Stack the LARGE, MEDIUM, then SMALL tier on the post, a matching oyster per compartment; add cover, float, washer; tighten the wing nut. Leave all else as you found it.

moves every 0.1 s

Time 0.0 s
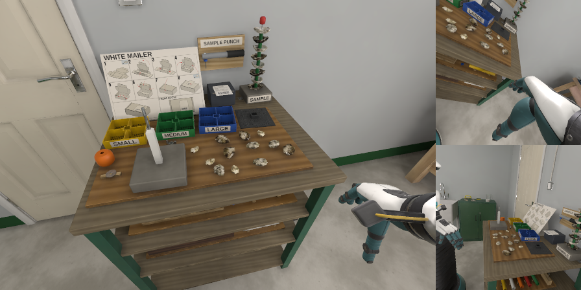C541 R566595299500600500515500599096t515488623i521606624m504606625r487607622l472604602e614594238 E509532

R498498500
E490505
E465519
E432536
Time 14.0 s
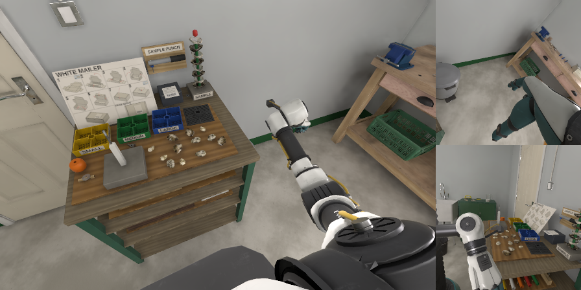C549 R578654400500600500568500574096t515488623i524605624m506606625r490540567l479539560e566614299 E476549

B497464582
B497463584
B496462586
B496462587
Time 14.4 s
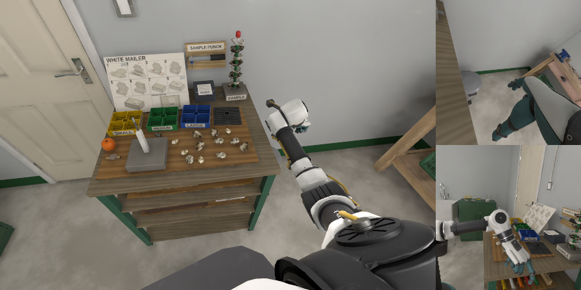C549 R578654400500600500568500574096t515488623i524605624m506606625r490540567l479539560e566614301 E476549

B496462587
B497462587
B497462585
B497463582
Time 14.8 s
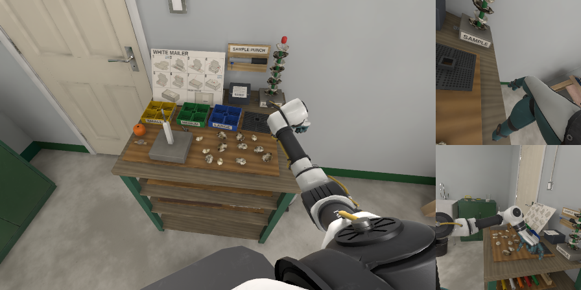C549 R578654400500600500568500574096t515488623i524605624m506606625r490540567l479539560e565614299 E476549

B496465580
B496466577
B497468573
B497470568
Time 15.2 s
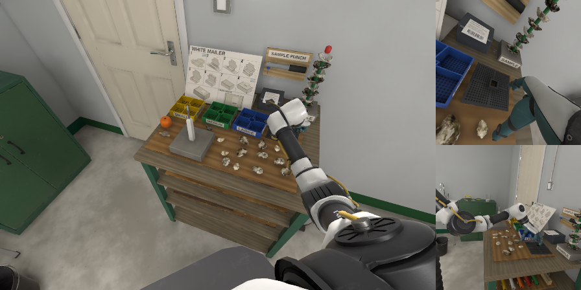C549 R577654400500600500568500574096t515488623i524605624m506606625r490540567l479539560e565614299 E476549

B497472563
B497474558
B498478551
B498481544
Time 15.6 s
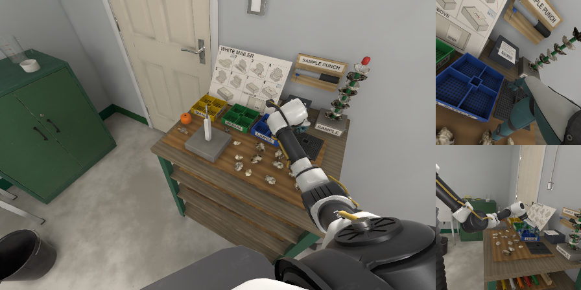C549 R577654400500600500568500574096t515488623i524605624m506606625r490540567l479539560e565614301 E476549

B498484537
B498487530
B498490522
B499494514
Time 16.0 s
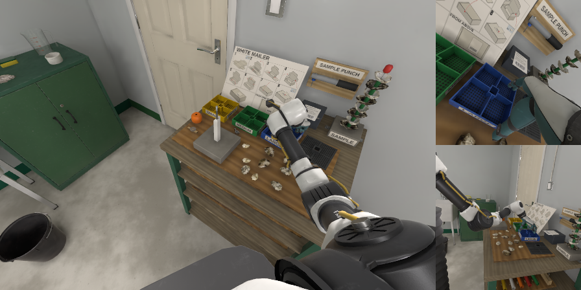C549 R577654400500600500568500574096t515488623i524605624m506606625r490540567l479539560e565614300 E476549

B499497507
hold
hold
hold
